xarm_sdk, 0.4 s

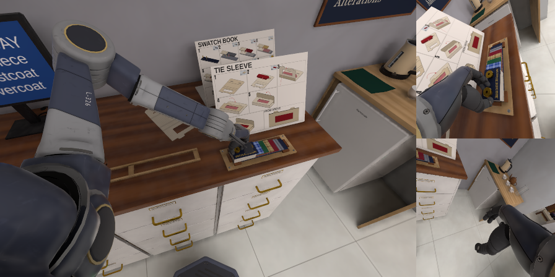R 252 -452 239, 0 0 -100, 99 -17 0, 63, tips 15 8 124, 24 85 125, 6 86 125, -10 40 66, -21 39 60. L 517 71 63, 0 0 -100, -91 43 0, 26, tips 15 -26 124, 23 -68 126, 6 -68 125, -10 -41 60, -22 -40 54. Base. Head 21 50. Camera 106 27 604, 60 23 -77, 36 -93 0
right.set_servo_cartesian([251.5, -451.9, 238.9, -179.8, 0.2, 80.2])
right.set_gripper_position(554)
right.move_thumb(14.8, 8.0, 124.5)
right.move_index(23.8, 85.4, 125.2)
right.move_middle(6.1, 85.7, 125.3)
right.move_ring(-9.7, 40.2, 65.9)
right.move_little(-20.9, 38.9, 59.7)
left.set_servo_cartesian([516.8, 71.0, 62.5, -179.8, 0.2, -115.2])
left.set_gripper_position(235)
left.move_thumb(14.8, -26.4, 124.1)
left.move_index(23.5, -68.1, 125.7)
left.move_middle(5.9, -67.7, 125.3)
left.move_ring(-9.8, -41.3, 60.2)
left.move_little(-21.8, -40.1, 54.0)
base.move(0.0, 0.0, 0.0)
head.move(21.0, 50.1)

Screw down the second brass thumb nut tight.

right.set_servo_cartesian([251.5, -451.6, 239.0, -179.8, 0.2, 80.2])
right.set_gripper_position(552)
right.move_thumb(14.8, 7.5, 124.5)
right.move_index(23.8, 85.9, 125.2)
right.move_middle(6.6, 85.7, 125.3)
right.move_ring(-9.7, 40.1, 65.9)
right.move_little(-20.6, 38.9, 59.8)
left.set_servo_cartesian([515.9, 70.9, 63.0, -179.8, 0.2, -111.6])
left.set_gripper_position(242)
left.move_thumb(14.9, -25.6, 124.1)
left.move_index(23.4, -68.2, 125.7)
left.move_middle(5.9, -67.8, 125.3)
left.move_ring(-9.8, -40.7, 65.4)
left.move_little(-21.3, -39.0, 58.6)
head.move(21.1, 50.0)
